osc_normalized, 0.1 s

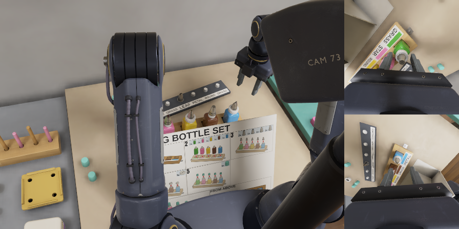R 467 -228 232, 0 0 -100, -86 -51 0, 47. L 480 106 119, 0 0 -100, 76 65 0, 50. Base. Camera -133 235 951, 59 -21 -78, -28 -96 5

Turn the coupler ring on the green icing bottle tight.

[0.000, 0.000, 0.000, 0.000, 0.000, 0.000, 0.15, -0.001, 0.002, 0.002, 0.000, 0.001, 0.036, 0.81, 0.000, 0.000, 0.000]
